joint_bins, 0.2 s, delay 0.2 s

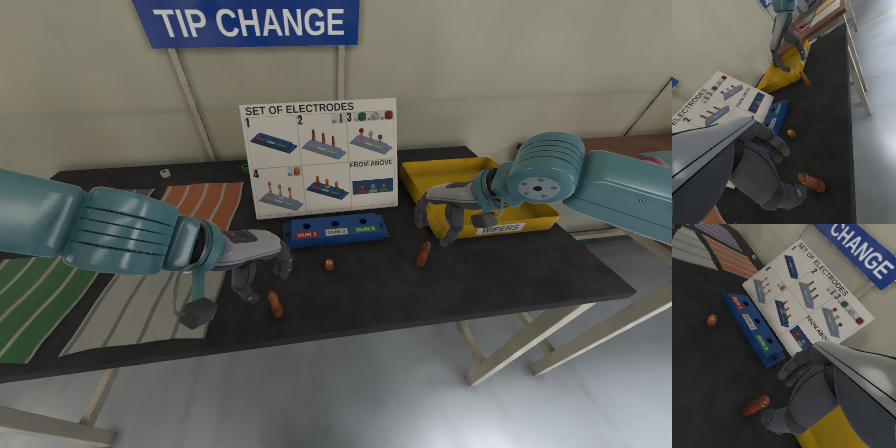R joints 94 61 -80 117 69 -63 33, 531 -223 113, 0 0 -100, 90 43 0, 47, tips 15 16 124, 21 78 125, 4 78 125. L joints -41 139 51 137 61 -41 70, 420 99 114, 0 0 -100, -76 65 0, 46, tips 15 -17 124, 21 -77 125, 4 -78 125. Torso joints 226. Base. Head -3 43. Camera 185 -4 465, 73 -4 -68, -5 -100 0

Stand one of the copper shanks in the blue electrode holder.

126 128 127 128 126 129 129 108 129 132 128 128 124 128 128 125 128 126 128 127 127 125 128 129 107 128 124 128 128 132 128 128 132 127 128 128 128 128 128 128
